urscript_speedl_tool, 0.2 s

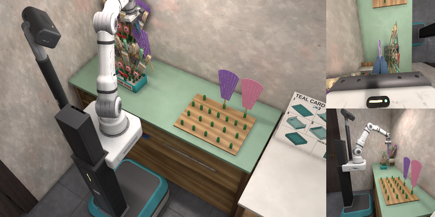R -206 1155 1526, 20 97 -10, -55 3 -84, 0. Base. Camera 1566, -4 78 63, 100 5 0

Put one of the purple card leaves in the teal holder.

speedl(in_tool([-0.233, 0.009, -0.054, 0.00, 0.13, 0.04]), a=5)
rq_move(255)
set_base([0.000, 0.000, 0.00])
